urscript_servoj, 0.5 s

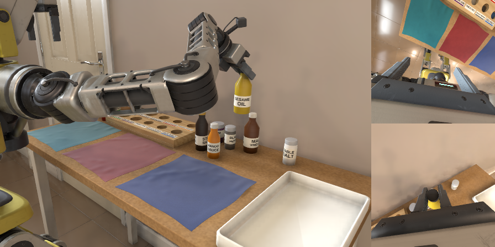R joints 133 80 -111 106 -118 80 55, 494 -489 271, 66 -39 -64, -52 -86 0, 24. L joints 132 31 -72 102 139 -115 89, 260 102 375, 0 0 -100, 0 -100 0, 110. Torso joints 332. Base. Camera -367 -769 426, 82 47 -33, 50 -87 0
servoj([2.3257, 1.3947, -1.9390, 1.8493, -2.0591, 1.3906, 0.9531]) # right
rq_move(199) # right
servoj([2.3061, 0.5335, -1.2541, 1.7805, 2.4204, -2.0059, 1.5576]) # left
rq_move(0) # left
set_torso([0.332])
set_base([0.000, 0.000, 0.0000])

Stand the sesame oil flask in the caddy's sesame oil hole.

servoj([2.2553, 1.2080, -1.8690, 1.9057, -1.9845, 1.3702, 1.0466]) # right
rq_move(255) # right
servoj([2.3063, 0.5345, -1.2536, 1.7817, 2.4210, -2.0053, 1.5580]) # left
set_base([0.000, 0.000, 0.0001])
